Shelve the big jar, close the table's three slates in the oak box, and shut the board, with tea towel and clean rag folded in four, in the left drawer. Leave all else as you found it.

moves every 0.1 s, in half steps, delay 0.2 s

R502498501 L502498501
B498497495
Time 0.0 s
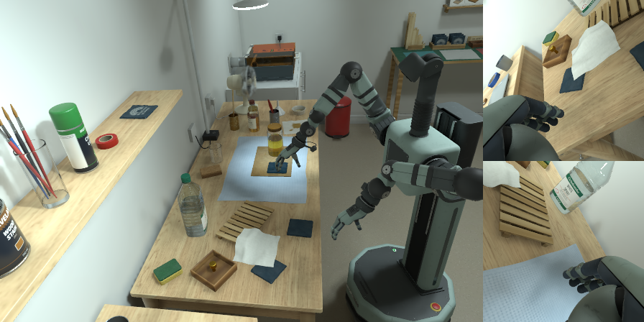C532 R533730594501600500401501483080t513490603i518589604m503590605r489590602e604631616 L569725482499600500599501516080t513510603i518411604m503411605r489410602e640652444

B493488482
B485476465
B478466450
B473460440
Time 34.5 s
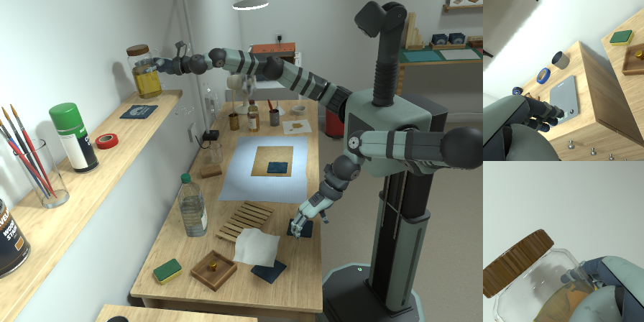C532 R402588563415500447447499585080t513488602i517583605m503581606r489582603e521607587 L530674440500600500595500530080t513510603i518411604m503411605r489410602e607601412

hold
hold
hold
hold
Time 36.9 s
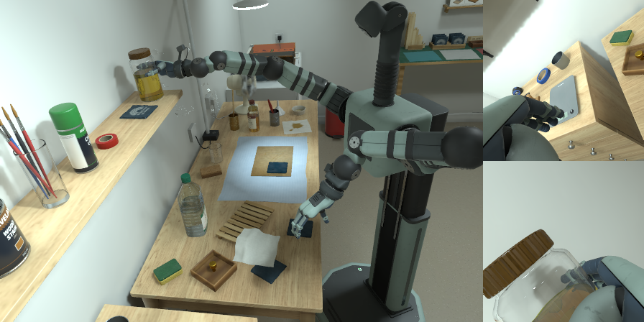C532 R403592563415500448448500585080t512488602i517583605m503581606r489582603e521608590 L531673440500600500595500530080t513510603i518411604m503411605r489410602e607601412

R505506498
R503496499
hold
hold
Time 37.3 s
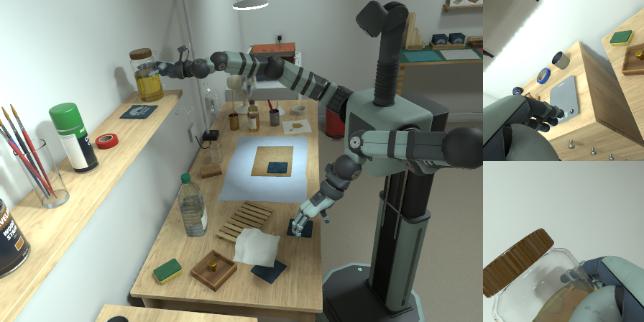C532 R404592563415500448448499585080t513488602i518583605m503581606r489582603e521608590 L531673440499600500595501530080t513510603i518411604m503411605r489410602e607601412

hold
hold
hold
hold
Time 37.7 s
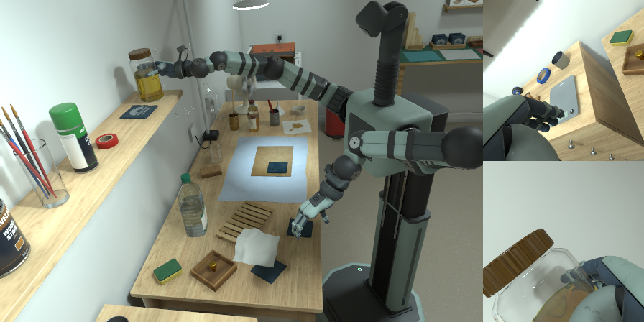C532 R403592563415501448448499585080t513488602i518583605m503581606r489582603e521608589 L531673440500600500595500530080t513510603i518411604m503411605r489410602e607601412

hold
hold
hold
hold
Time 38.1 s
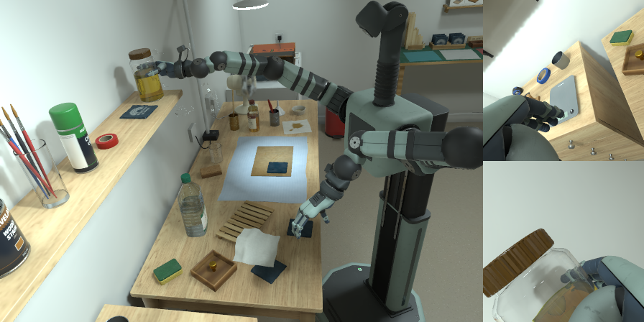C532 R403592563415501448448499585080t513488602i518583605m503581606r489582603e521608589 L531673440500600500595500530080t513510603i518411604m503411605r489410602e607601412

R504496500
hold
R504498500t500517503i500483502m501486499r500495501
R506498501t500503501i500497501m500497500r500499500
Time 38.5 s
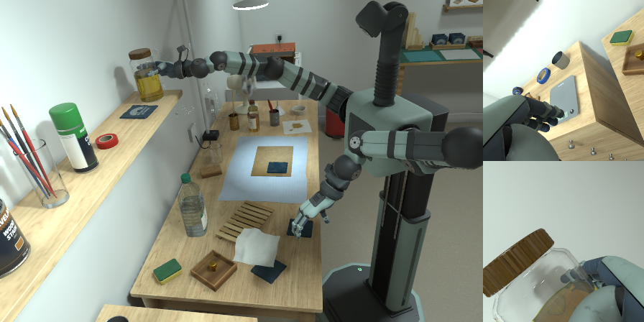C532 R403592563415501448448500585080t513488602i518583605m503581606r489582603e521608589 L531673440500600500595500530080t513510603i518411604m503411605r489410602e607601412

Rt500499500i500501500m500501500r500501500
Rt500499499
Rt500500499i500498501
Rt500501499i500499501m500500501r500501500
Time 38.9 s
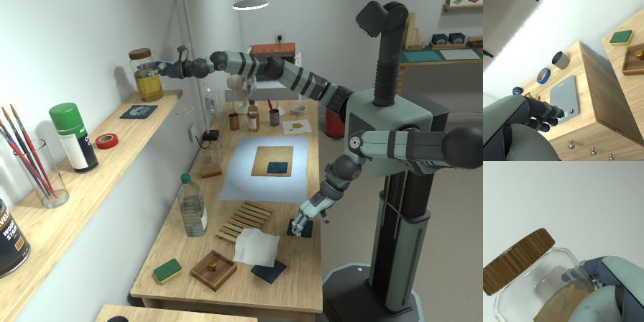C532 R403592563415500448448499585080t513485602i517587604m503583606r489584603e521608590 L531673440499600500595501530080t513510603i518411604m503411605r489410602e607601412

Rt500497498i500501500m500503500r500503500
Rt501492496i500507497m500512497r500511496
Rt500488493i501514493m500516494r501512495
Rt501486489i501517490m500516492r501514493
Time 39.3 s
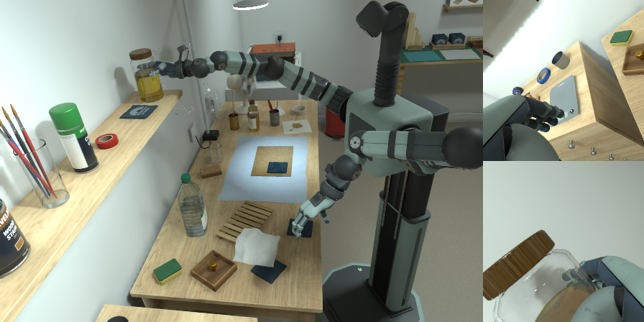C532 R404591563415500448448500585080t512483600i517588604m503585606r489586603e521608590 L531673440499600500595501530080t513510603i518411604m503411605r489410602e607601412

Rt497488485i500513491m501514491r500512492
Rt498492488i500510492m501512490r500512491
Ri500506494m500509492
Rt502496494r500507494
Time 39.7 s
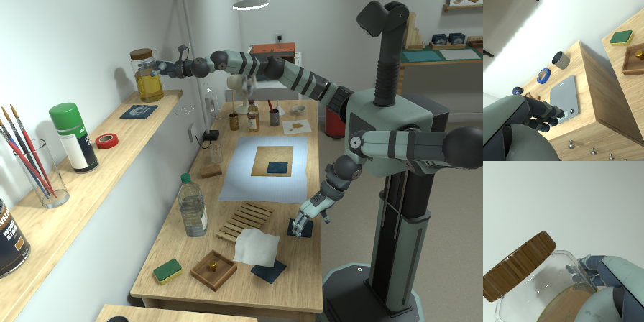C532 R404591563415500448448499585080t513469588i518605594m503603597r490602595e521608589 L531673439499600500595501530080t513510603i518411604m503411605r489410602e606601412

hold
Rt504496495r500503498
Rt504496495
Rt505496495
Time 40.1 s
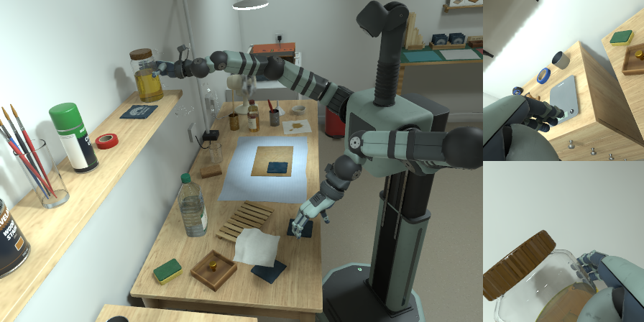C532 R404592563415501448448500585080t511469588i518610589m503610591r489610588e521608589 L531673440499600500595501530080t513510603i518411604m503411605r489410602e606601412

hold
Rt504496495
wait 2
R514498509
R527500517t502497496
R541498526t499499499
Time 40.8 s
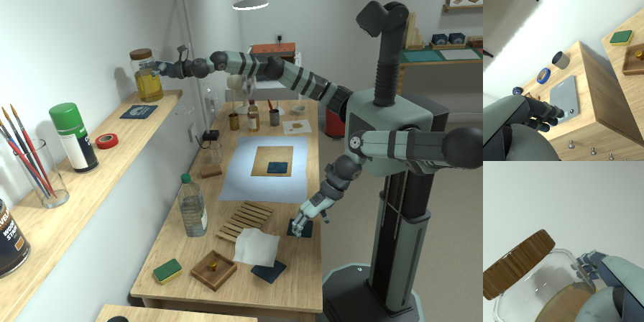C532 R404592563415501448448499585080t515468588i518610589m503610591r489611587e522608591 L531673439499600500595501530080t513510603i518411604m503411605r489410602e607601412

R551496531t498500500
R557496534t498500501
R556496531
R556496527500498500500
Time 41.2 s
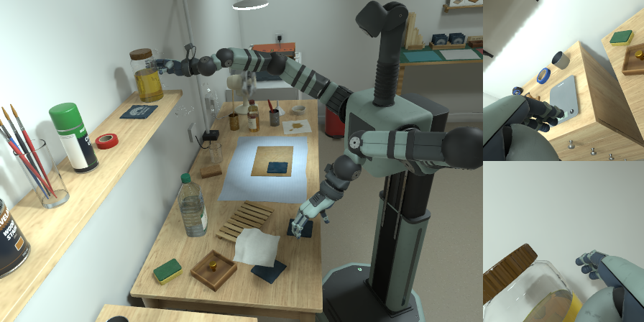C532 R412591568415500448448500585080t514469588i518610589m503610591r489611587e528607604 L531673440500600500595501530080t513510603i518411604m503411605r489410602e607601412

R556496522500496500500
R558494519500494500500
R561492516500494500500
R563492512498494499500
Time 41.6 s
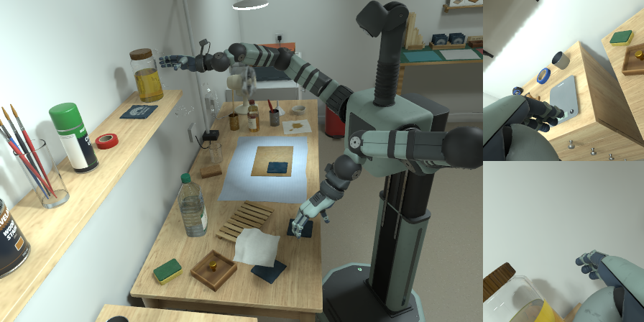C532 R424591574416500446446499584080t513468589i518610589m503610591r489611587e535609616 L531673440500600500595500530080t513510603i518411604m503411605r489410602e606601412

R563494512498492499500
R563494512500492500500
R560494513500492500500
R560494513499492502500
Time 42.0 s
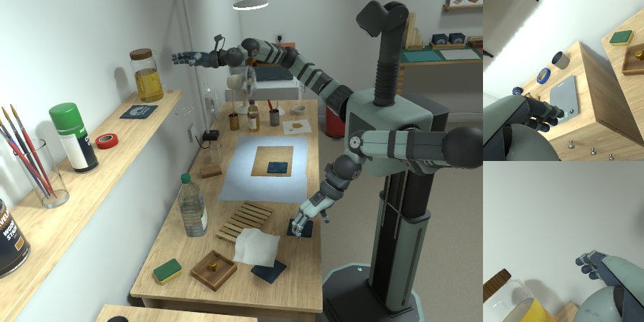C532 R438590577418500442442500582080t513468589i518610589m503610591r489611587e542612625 L531673440500600500595501530080t513510603i518411604m503411605r489410602e606601412

R558494512500492500500
R548494510500494500500
R537494507500496500500
R521498501
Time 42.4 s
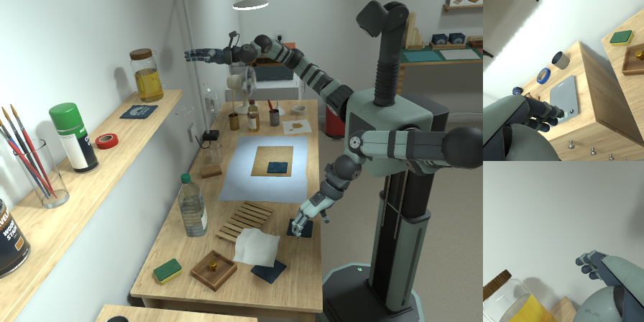C532 R450589580422500438438500578080t513468589i518610589m503610591r489611587e548617632 L531673440500600500595501530080t513510603i518411604m503411605r489410602e606601412

hold
hold
hold
hold
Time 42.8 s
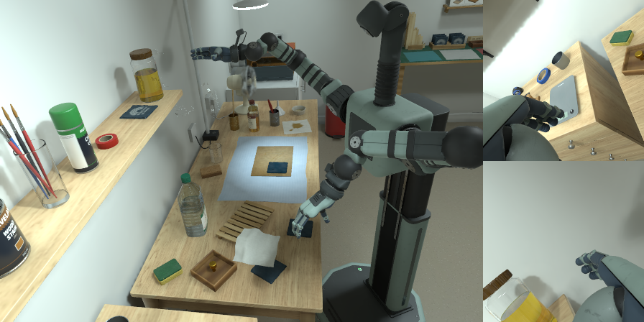C532 R453588580422500437437500578080t513468589i518610589m503610591r489611587e549618633 L531673440500600500595501530080t513510603i518411604m503411605r489410602e606601412

hold
R502498501
R500498500
hold
hold
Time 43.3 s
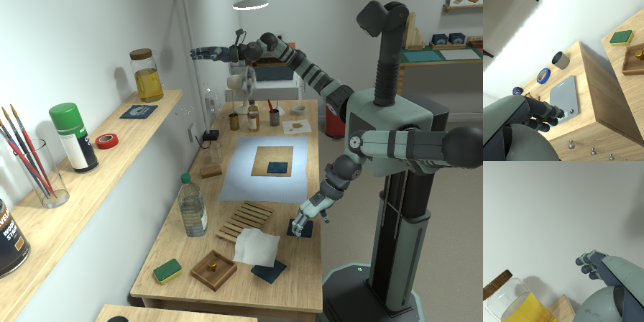C532 R453588580422500437437500578080t513468589i518610589m503610591r489611587e549618633 L531673440500600500595501530080t513510603i518411604m503411605r489410602e606601412

hold
hold
R511510510505498498500
R521526521509496495500
R530542534514492494500
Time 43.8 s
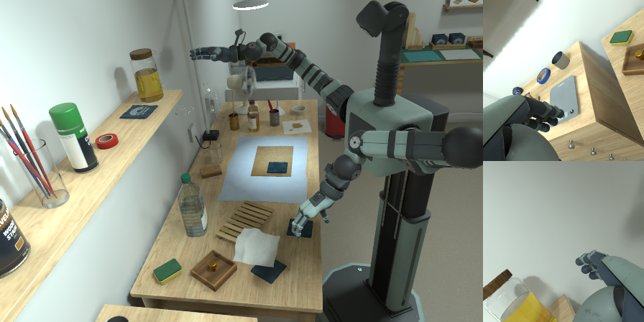C532 R453589581423501436436499577080t513468589i518610589m503610591r489611587e549619633 L531673440500600500595500530080t513510603i518411604m503411605r489410602e606601412

R537552542517490493500
R539556548520490492500
R540556546520490490500
R539558543520490490500
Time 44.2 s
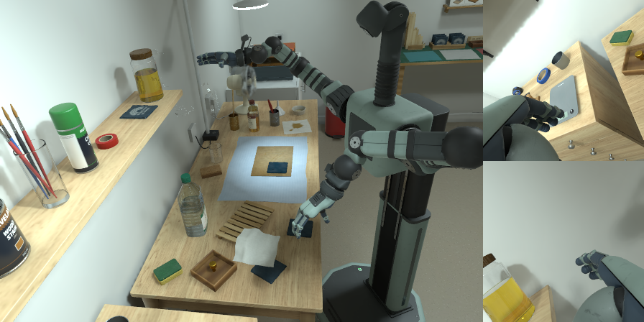C532 R461601590427513433432494573080t513468589i518610589m503610591r489611587e555631640 L531673440500600500595501530080t513510603i518411604m503411605r489410602e606601412

R539558543520490490500e531558515 Le497500501
R540558546520492490500
R540560546520492490500
R541554544520490490500
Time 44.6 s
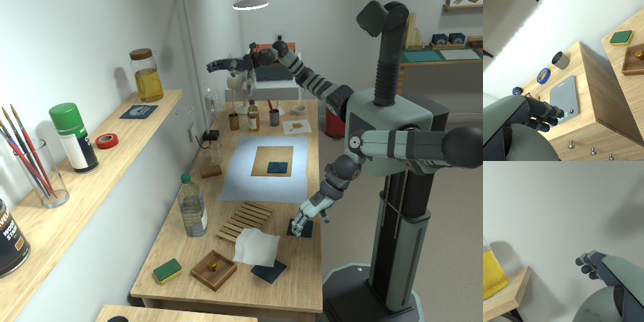C532 R469615600434530431426489567080t513468589i518610589m503610591r489611587e562645644 L531673440500600500595500530080t513510603i518411604m503411605r489410602e606601412

R539558543522490491500t500501501i500500501r500499501
R536560541523488489500m500500501e531534504
R533562538524488487500m501500500e531524504
R533562538526488488500t500503502i500498501m500499501e536518504
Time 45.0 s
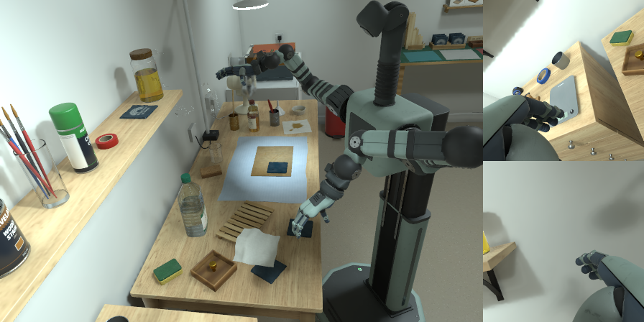C532 R477628610442545432420485558080t513469589i518610590m503611591r490611588e569654645 L531673440500600500595500530080t513510603i518411604m503411605r489410602e606601412

R533562538526488488500t500501501m500498501r500499501e542510505
R533564538526488488500t500502502i500497502m500499501e542502505
R531564537526488488500t499500500i500499501m500499501r500499501e542498505
R531562537526488488500t500501500r500499501e547492505
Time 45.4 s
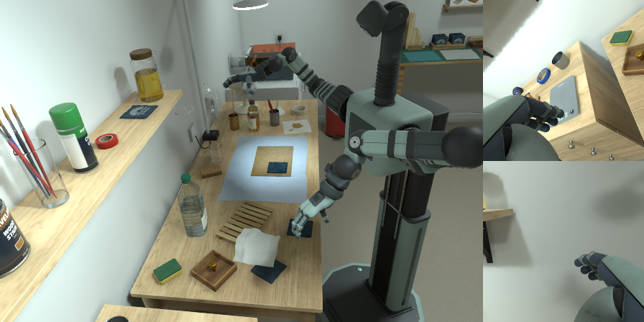C532 R484643618453563438414482548080t513471591i518608591m503609592r490610589e578657645 L531673440500600500595501530080t513510603i518411604m503411605r489410602e606600412

R531562537526488488500t500504503i500498501m500498501r500499501e545486504
R531564537526488488500t500499500i499500500m500499500r500499501e547480503
R531564537526488488500t500503502i500498501m500499500r500499501e539484501
R532564535526490488500t500499499i500501500m500499501r500499501e527494500
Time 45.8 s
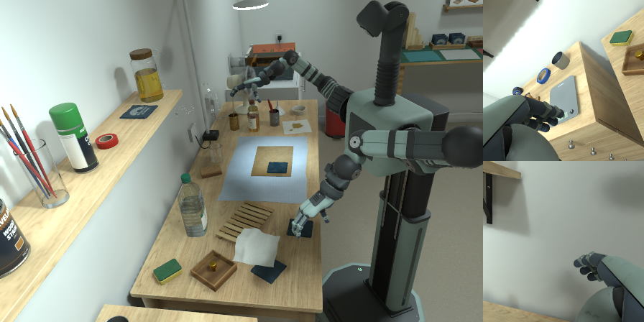C532 R491658627465578448408483536080t513473593i518606592m503608593r490609590e588655646 L531673440500600500595501530080t513510603i518411604m503411605r489410602e606600412

R530564534526488488500t500501500i500500501m500500501r500499501e525494499
R529564536526488488500t500506504i500497502m500498501r500499501e521494499
R531564537526488488500t500500501i500498501m500498502r500498501e519498498
R532566535526488488500t500501501i500498501m500499501
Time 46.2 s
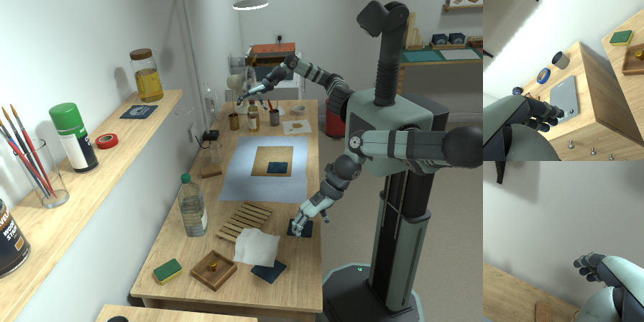C532 R497672636477589462404486525080t513474593i518606593m503607593r490607591e594653646 L531673440500600500595501530080t513510603i518411604m503411605r489410602e606601412

R532566535528488489500t500497498
R532564535528490489500t500499499
R532564535527490486500t500504503i500498502m500498501r500499501
R532566535527488486500t500501501i500501500m500501500
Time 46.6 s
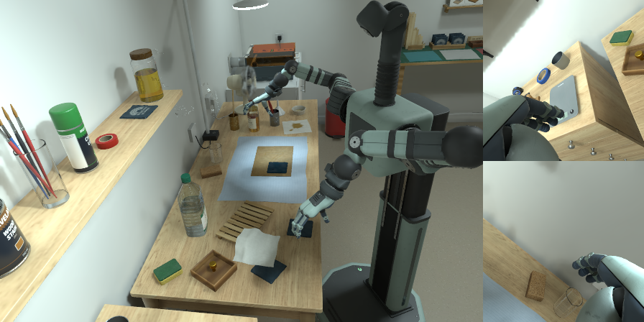C532 R504687644488597479401491514080t513474593i518604594m503606594r490606592e599653645 L531673440500600500595501530080t513510603i518411604m503411605r489410602e606601412

R530564534526488488500t500503502i500498501m500498501
R525552527520490492500t500498499i500499500m500499501
R519536520514494494500t500501500i500498501
R513518511508498497500t500505503i500496503m500498501
